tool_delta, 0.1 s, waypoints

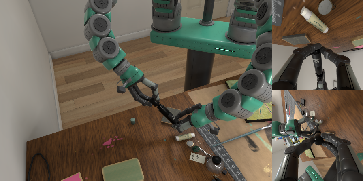R 21 555 583, 63 72 -28, -65 69 31, 14, tips 0 -16 144, 12 16 146, -12 15 146. L 104 644 542, -65 69 32, -52 -10 -85, 7, tips 0 14 144, 12 2 144, -12 -21 147. Camera 710, -5 66 75, 100 7 0

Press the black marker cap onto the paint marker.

R499500501500500500486t500528485i500476489m500479491 L500500500500500500493t500487494i500499501m500525488
